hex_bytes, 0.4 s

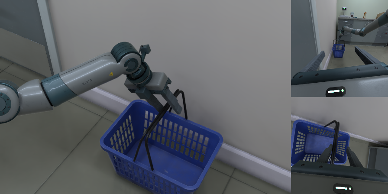R 80 860 785, 49 87 8, 79 -41 -46, 60. L -686 727 1210, 87 7 -49, -47 -20 -86, 128. Camera 1229, 0 72 70, 100 -1 0

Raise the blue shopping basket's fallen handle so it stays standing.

86C7BA5DC8008008002C9800800800800800800000
